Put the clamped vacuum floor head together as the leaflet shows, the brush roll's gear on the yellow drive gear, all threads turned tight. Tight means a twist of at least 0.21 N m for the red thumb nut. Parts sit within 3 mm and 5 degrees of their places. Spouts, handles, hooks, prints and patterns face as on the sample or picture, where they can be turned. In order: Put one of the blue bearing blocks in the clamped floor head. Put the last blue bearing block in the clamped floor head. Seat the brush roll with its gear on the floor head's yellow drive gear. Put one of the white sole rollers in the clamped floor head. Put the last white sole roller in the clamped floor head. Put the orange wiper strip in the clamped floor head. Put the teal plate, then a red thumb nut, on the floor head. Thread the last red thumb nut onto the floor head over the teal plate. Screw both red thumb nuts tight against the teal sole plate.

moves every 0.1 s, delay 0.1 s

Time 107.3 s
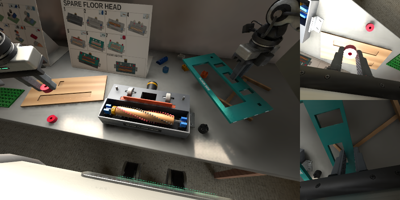C555 R583584336500600500594500533019e616523272 L424571311498599517401500485028e374524251 E509555

R447499495500481500500
R447499495500480501500
R447499494499480501500
R447499494499480501500e472496523
R447499495500480501500
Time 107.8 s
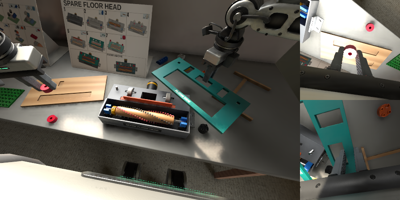C555 R554583333500600500576500565019e606523283 L424571311498599517401500485028e374524251 E509555

R448498495500481501500
R447499495500481500500
R447499495500480500500
R448499495500480501500
R450499495500481501500
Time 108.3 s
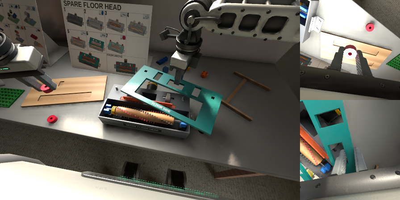C555 R526583330501600500548500588019e588522294 L424572311498599517401500485028e374524251 E509555

R453501495500483500500
R461504496500486500500
R471508497500489501500
R485510498500494501500
R495510499
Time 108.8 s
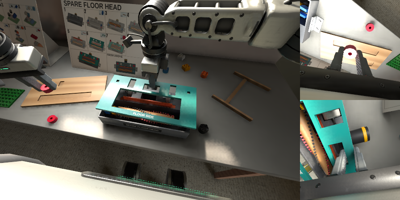C555 R504585328500600500521500598019e570524300 L424572311498599517401500485028e374524251 E509555

R499507500499500500500
R500504500
hold
hold
hold
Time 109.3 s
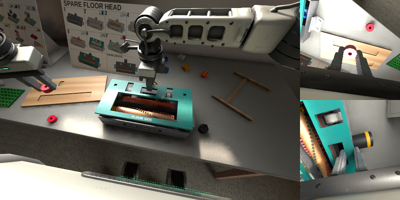C555 R503589328500600500519500598019e569526300 L424572311498599517401500485028e374524251 E509555

hold
R500500500
R500501500
R500503500
R499504500
R499505500
R500505500
